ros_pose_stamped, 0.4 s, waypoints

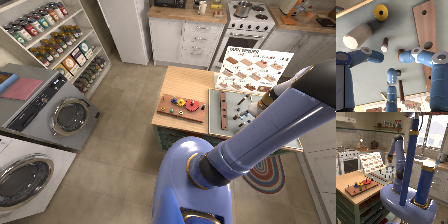R 389 -251 94, 0 1 -100, 77 64 1, 30, tips 0 -23 132, 20 11 133, -20 11 133. Base. Camera 5 163 712, 49 9 -87, 18 -98 0
pose: {position: {x: 0.3885, y: -0.2515, z: 0.0937}, orientation: {x: -0.426, y: -0.905, z: -0.005, w: 0.001}}
gripper: {position: 0.0300}
thumb: {thumb_x: 0.0000, thumb_y: -0.0233, thumb_z: 0.1324}
index: {index_x: 0.0197, index_y: 0.0114, index_z: 0.1329}
middle: {middle_x: -0.0197, middle_y: 0.0115, middle_z: 0.1330}
base: {forward: 0.0000, left: 0.0000, turn_left: 0.000}

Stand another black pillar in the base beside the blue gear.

pose: {position: {x: 0.3866, y: -0.3608, z: 0.0719}, orientation: {x: -0.426, y: -0.905, z: -0.001, w: -0.001}}
gripper: {position: 0.0290}
thumb: {thumb_x: 0.0000, thumb_y: -0.0228, thumb_z: 0.1324}
index: {index_x: 0.0197, index_y: 0.0115, index_z: 0.1330}
middle: {middle_x: -0.0198, middle_y: 0.0115, middle_z: 0.1331}
